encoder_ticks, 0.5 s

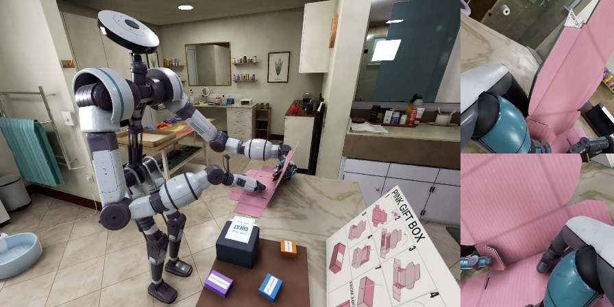R joints 21 16 -35 112 8 -48 84, 613 102 23, 22 81 -54, 95 -31 -8, 34, tips 21 21 154, 21 95 155, 9 54 93. L joints 42 25 -12 63 105 -80 -6, 713 194 44, -43 -87 -25, -90 43 4, 12, tips 22 -36 153, 23 -81 156, 8 -54 93. Torso joints 537. Base. Camera 835 -812 585, -34 86 -38, 93 36 -3
2285,2225,1650,3324,2135,1503,2999,34,21,21,154,21,95,155,9,54,93,2529,2338,1912,2759,3244,1136,1982,12,22,-36,153,23,-81,156,8,-54,93,537,0,0,2048

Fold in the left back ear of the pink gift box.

2289,2224,1649,3316,2147,1486,3001,35,21,21,153,17,96,155,9,54,93,2632,2365,1879,2619,3222,1015,1881,3,22,-42,152,24,-74,153,8,-54,89,537,0,0,2048
